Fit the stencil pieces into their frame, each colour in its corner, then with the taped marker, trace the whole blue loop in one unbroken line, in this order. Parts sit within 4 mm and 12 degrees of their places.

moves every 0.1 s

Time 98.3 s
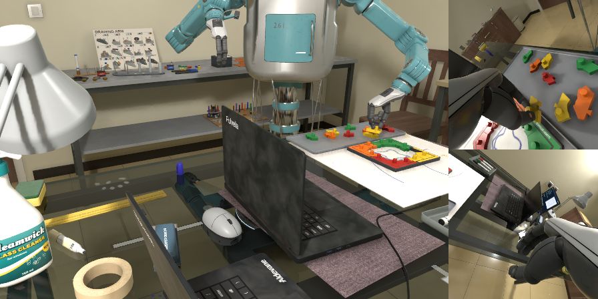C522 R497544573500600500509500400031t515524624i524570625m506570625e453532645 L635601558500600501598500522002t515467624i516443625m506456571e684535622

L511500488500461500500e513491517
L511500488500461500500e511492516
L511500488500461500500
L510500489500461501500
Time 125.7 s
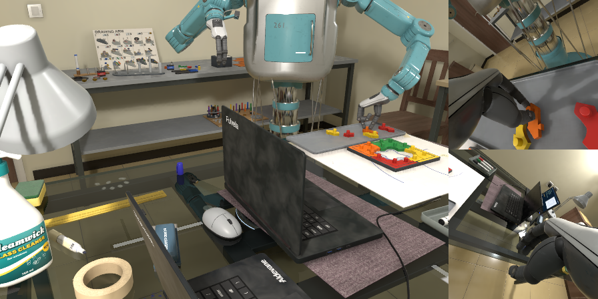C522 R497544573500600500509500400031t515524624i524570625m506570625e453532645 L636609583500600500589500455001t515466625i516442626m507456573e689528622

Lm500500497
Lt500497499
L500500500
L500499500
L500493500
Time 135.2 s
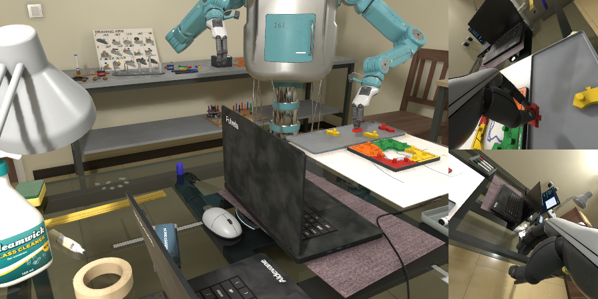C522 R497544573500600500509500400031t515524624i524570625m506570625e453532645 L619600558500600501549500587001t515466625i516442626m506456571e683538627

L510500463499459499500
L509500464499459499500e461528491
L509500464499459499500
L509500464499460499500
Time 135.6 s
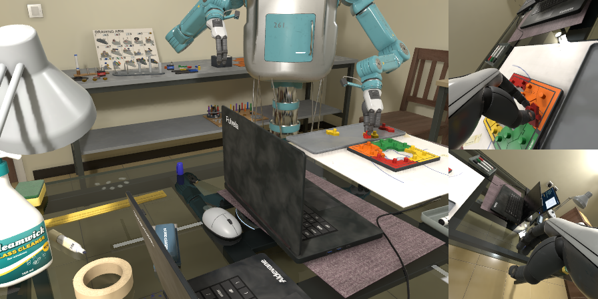C522 R497544573500600500509500400031t515524624i524570625m506570625e453532645 L623600543500600500492500600001t515466625i516442626m506456571e668549624

L509500464500460499500
L509500462500460499500
L510500459499460499500
L509503461499465499500
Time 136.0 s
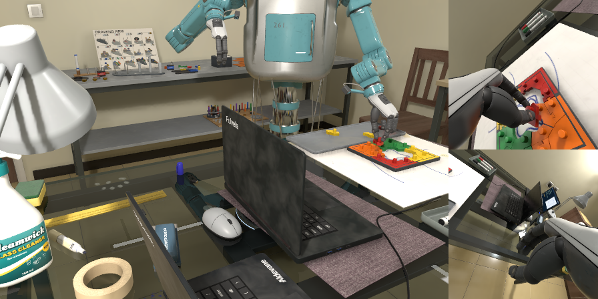C522 R497544573500600500509500400031t515524624i524570625m506570625e453532645 L627601527500600501438499579001t515466625i516442626m506456571e647553611

L508507466500474499500
L506511477500484499500
L503514489499493499500
L500513497499498499500
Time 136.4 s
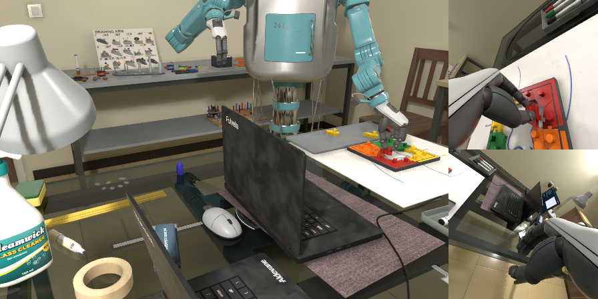C522 R497544573500600500509500400031t515524624i524570625m506570625e453532645 L630605517500600501420500559001t515466625i516442626m506456571e635547600

hold
hold
hold
L500502500501502500500
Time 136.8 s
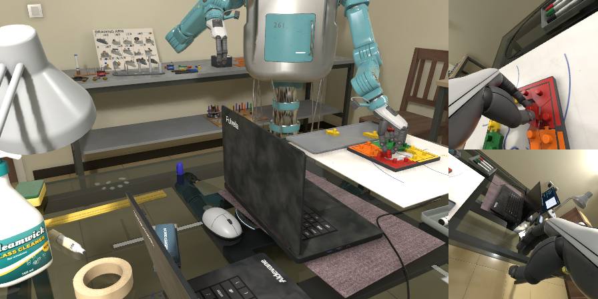C522 R497544573500600500509500400031t515524624i524570625m506570625e453532645 L630607517501600500419500559001t515466625i516442626m506456571e635547600

L500503499503503501500
L500504499
L500504500
L500504500
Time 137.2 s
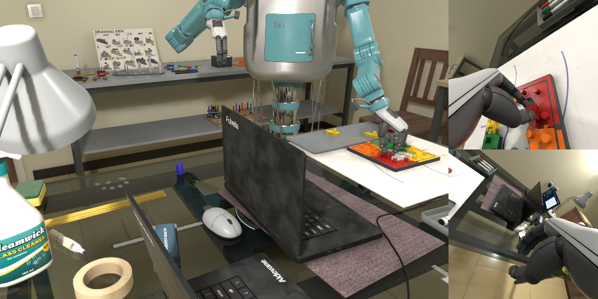C522 R497544573500600500509500400031t515524624i524570625m506570625e453532645 L630608517500600503421498561001t515466625i516442626m506456571e634547599

L500505500500501500500
L499505500
L499504501500501500500
L499502500
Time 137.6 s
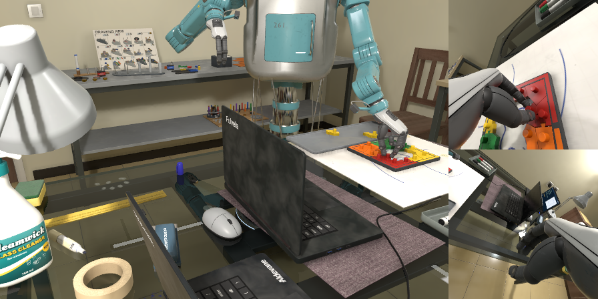C522 R497544573500600500509500400031t515524624i524570625m506570625e453532645 L630610517500600503422498562001t515466625i516442626m506456571e634547599

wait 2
Lt500497499i501502499
L500500500t500499500i500501500
L500499500t500501500i500499500
L500497500t500502500
L500492500t500502500i500498500
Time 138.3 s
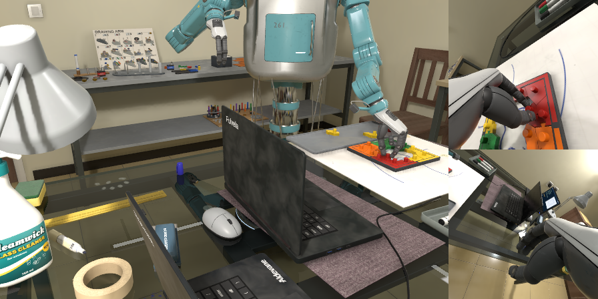C522 R497544573500600500509500400031t515524624i524570625m506570625e453532645 L629610517500600503422498562003t515467625i516441626m506456571e634547599

L501485502t500503500i499497500e509500502
L505479512t500505500i499493500m500500501
L510476527500499500500m500500502
L516483545500497500500
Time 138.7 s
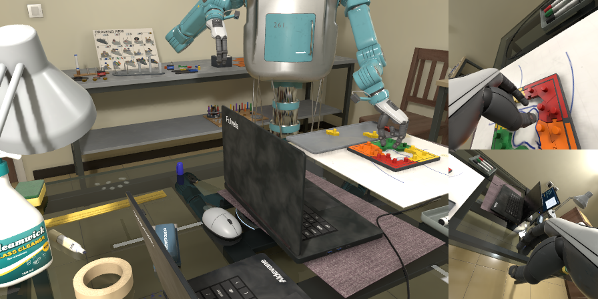C522 R497544573500600500509500400031t515524624i524570625m506570625e453532645 L631602522500600502422498562010t515471625i515436626m506456572e641550604

L522492558500496500500m500500502
L524498564500495499500
L524500565500494499500e535510552
L524501565500494500500
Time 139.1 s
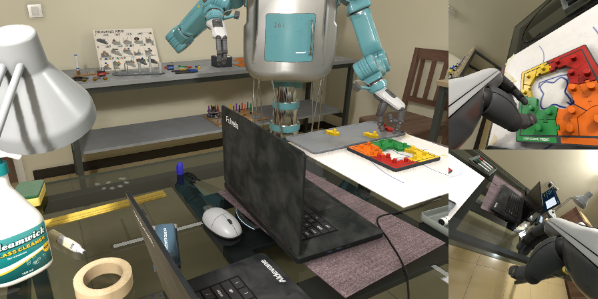C522 R497544573500600500509500400031t515524624i524570625m506570625e453532645 L640599547500600501418500557012t515472625i515434626m506456574e655557625

L524501565500494500500
L525500565500494500500
L524501565500494500500e527489557
L523504563500494499500e525484555
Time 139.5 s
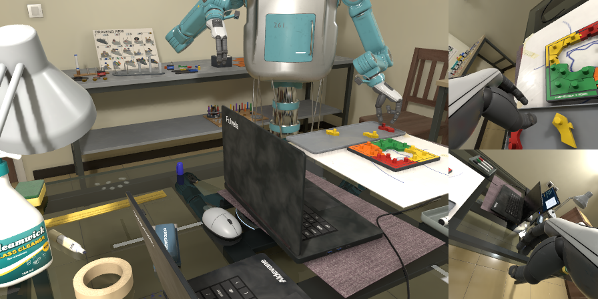C522 R497544573500600500509500400031t515524624i524570625m506570625e453532645 L650599574499600500413500550012t515472625i515434626m506456574e667555650

L521508557500495499500
L515513539
L508516521501498500500
L504511508
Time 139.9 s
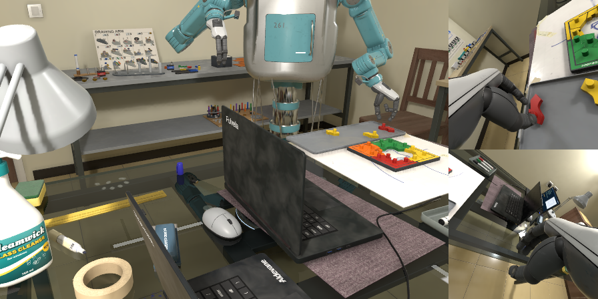C522 R497544573500600500509500400031t515524624i524570625m506570625e453532645 L656604592500600500411500546012t515472625i515434626m506456574e672549666

L501504502
hold
hold
L500506500t500494500i501507500
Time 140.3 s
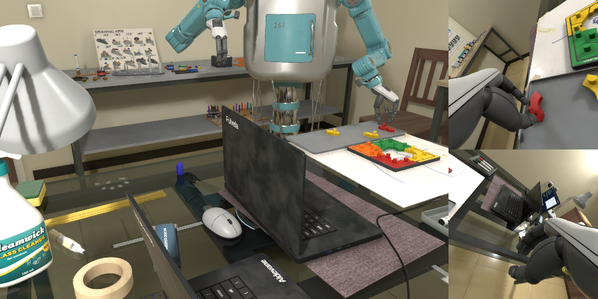C522 R497544573500600500509500400031t515524624i524570625m506570625e453532645 L657605592500600500411500545012t515472625i515434626m506456574e672549666

L501511500
L501510500t500494500i501508500
L500507500t500494500i501507500
Lt500495500i501507500
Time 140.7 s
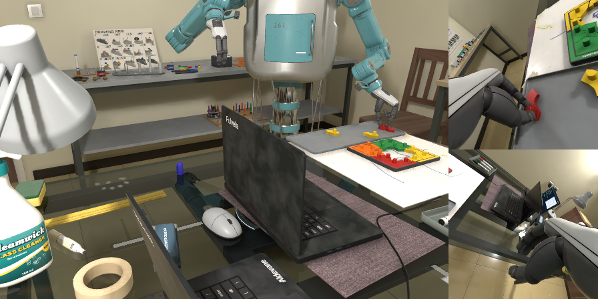C522 R497544573500600500509500400031t515524624i524570625m506570625e453532645 L657609592500600500411500545002t515466625i516442627m506456574e671550666

Lt500497499i500505498
Lm500500499
Lm500500498
Lm500500497
hold
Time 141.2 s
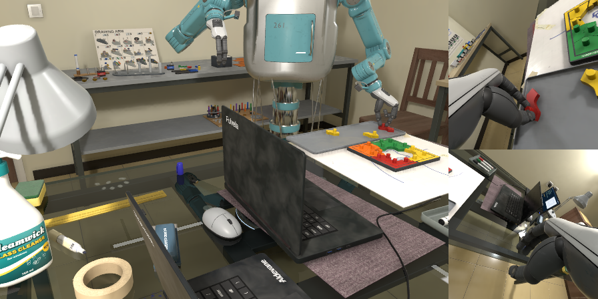C522 R497544573500600500509500400031t515524624i524570625m506570625e453532645 L657609592500600500411500545002t515466625i516443626m506456572e671550666

hold
L500493500
L500485500
L500479498e507496496
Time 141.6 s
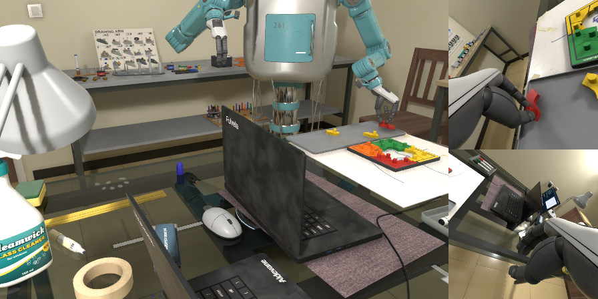C522 R497544573500600500509500400031t515524624i524570625m506570625e453532645 L657606592500600500411500545002t515467625i516443626m506456571e672549666

L499476493500502500500
L495479477500511500500
L492485461500521500500
L490492449501531500500
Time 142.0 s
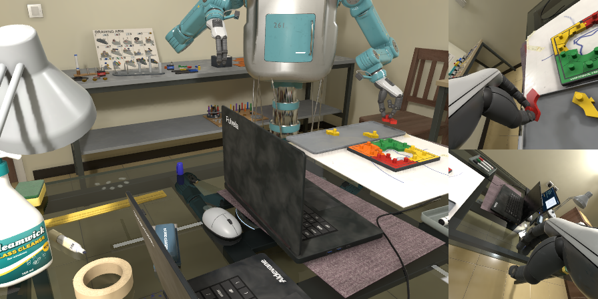C522 R497544573500600500509500400031t515524624i524570625m506570625e453532645 L654597581500600500422500563002t515467625i516443626m506456571e676548659

L488497443501537500500e521486458
L488499444501540501500
L489499446500541501500
L489500448500541502500
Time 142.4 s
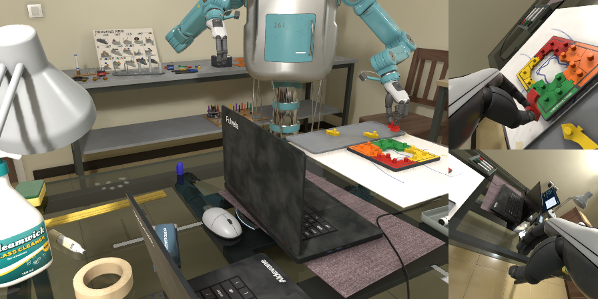C522 R497544573500600500509500400031t515524624i524570625m506570625e453532645 L650597557501600502469498595002t515467625i516443626m506456571e684542642

L489500449501541502500
L489500448501541502500
L490500447500541502500
L490501447499537503500
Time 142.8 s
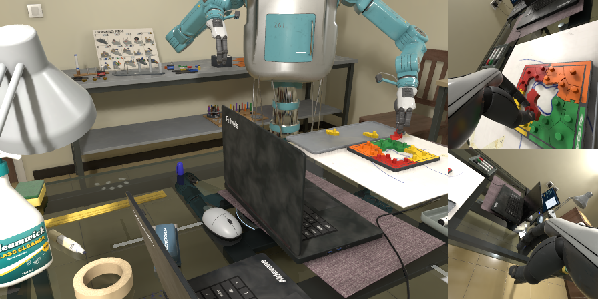C522 R497544573500600500509500400031t515524624i524570625m506570625e453532645 L646597539501600504521496598002t515467625i516443626m506456571e685534623

L491502448499533502500
L491508454499527502500
L492516462499519501500
L493521476500512500500
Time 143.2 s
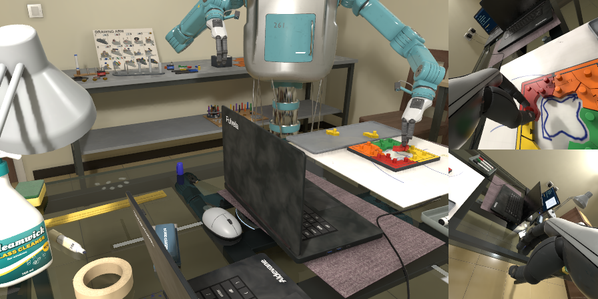C522 R497544573500600500509500400031t515524624i524570625m506570625e453532645 L642601519499600504556497582002t515467625i516443626m506456571e671534604

L496519490
L499514498499501500500
hold
hold
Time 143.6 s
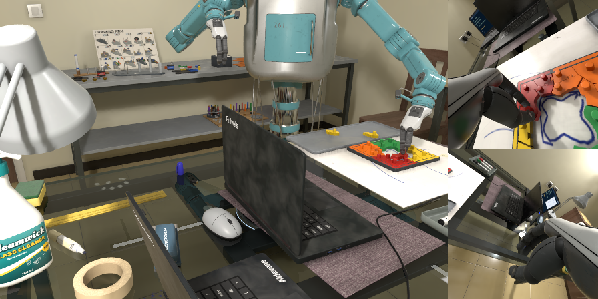C522 R497544573500600500509500400031t515524624i524570625m506570625e453532645 L641607517499600503560498580002t515467625i516443626m506456571e665535600

hold
L500501501499499500500
L500502501498498500500
L500503501
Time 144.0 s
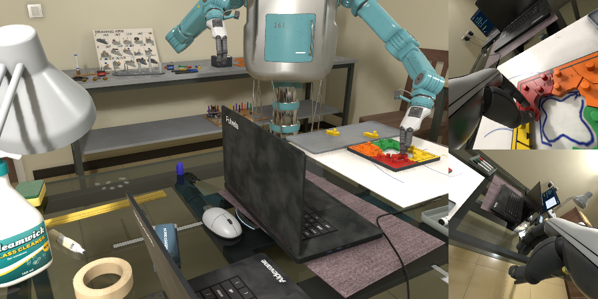C522 R497544573500600500509500400031t515524624i524570625m506570625e453532645 L641607517499600501559499581002t515467625i516443626m506456571e665536601

L500504500
L500505500
L500505500
L500505500500499500500
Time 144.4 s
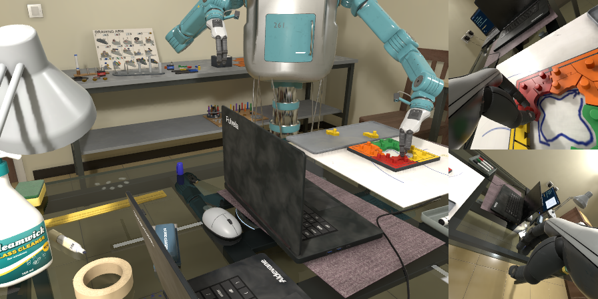C522 R497544573500600500509500400031t515524624i524570625m506570625e453532645 L641609517499600501559499581002t515467625i516443626m506456571e665537601

L500505500
L499503500500499500500
hold
hold
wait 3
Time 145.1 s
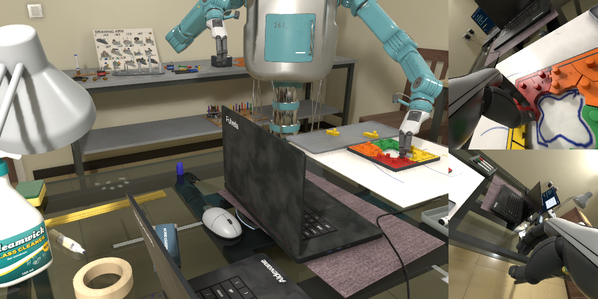C522 R497544573500600500509500400031t515524624i524570625m506570625e453532645 L641610517499600501558499582002t515467625i516443626m506456571e664537601

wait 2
Lt500498500i500501500
L501500501t500501500i500501500
L501499501i500499500
L500498500t500502500i500498500
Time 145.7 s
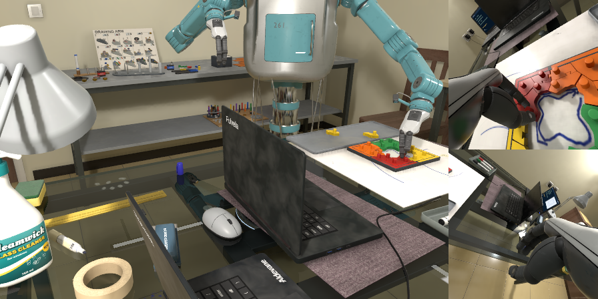C522 R497544573500600500509500400031t515524624i524570625m506570625e453532645 L641610517499600501558499582003t514468625i516442626m506456571e664537601

L499492499t500502500i500497500
L499486502t500503500i499497500
L500485516500502500500t500505500i499493500m500500501
L500488532500505500500t500503500m500500502e533494525
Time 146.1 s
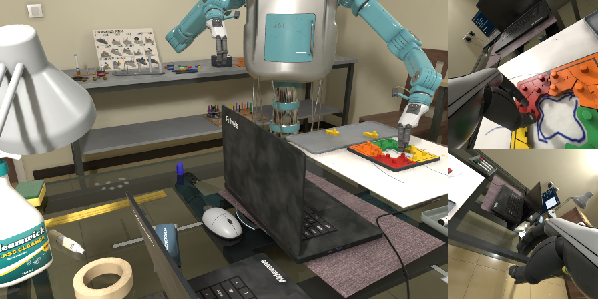C522 R497544573500600500509500400031t515524624i524570625m506570625e453532645 L641606519500600501559499581008t514471625i515439626m506456571e669536604

L498494549500510500500m500500502e539491534
L497498561500513501500m500500502
L497500567500515501500t501500500
L497500566500516500500
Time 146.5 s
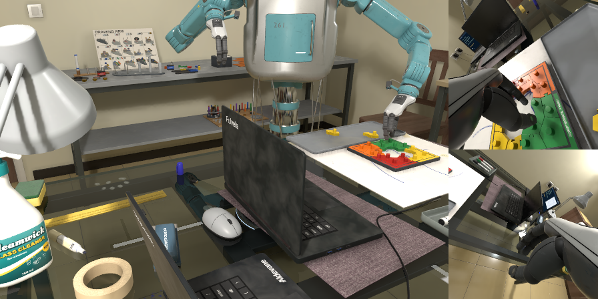C522 R497544573500600500509500400031t515524624i524570625m506570625e453532645 L640604546500600500573500568012t515472625i515434626m506456574e685531620

L497501563500515500500
L497501557500513501500
L498503543500509501500
L498504527501505501500
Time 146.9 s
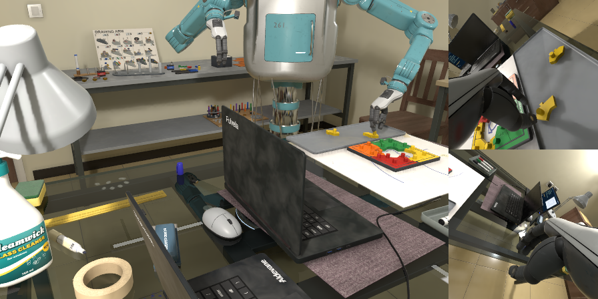C522 R497544573500600500509500400031t515524624i524570625m506570625e453532645 L639605567500600499583500556012t515472625i515434626m506456574e695522630

L499503512501502500500
L500501504
hold
hold
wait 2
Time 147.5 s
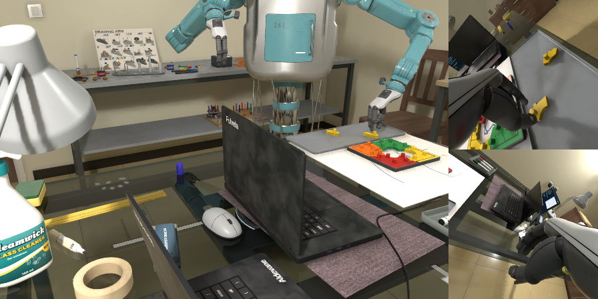C522 R497544573500600500509500400031t515524624i524570625m506570625e453532645 L639605569500600500584500555012t515472625i515434626m506456574e696521631

hold
L500500499
hold
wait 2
L499505500t500493500i501507500
